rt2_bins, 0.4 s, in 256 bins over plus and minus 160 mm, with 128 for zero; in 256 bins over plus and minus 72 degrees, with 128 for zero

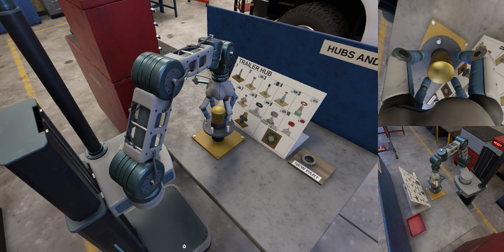R 428 -37 171, 0 0 -100, 98 -20 0, 83, tips 0 -52 157, 51 0 158, 0 51 158, -51 0 158. Base. Camera -17 -520 742, 37 61 -70, 81 -58 -8

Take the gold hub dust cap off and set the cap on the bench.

0 128 128 125 128 128 128 126 128 130 128 126 128 128 128 126 128 130 128 128 128 128 128
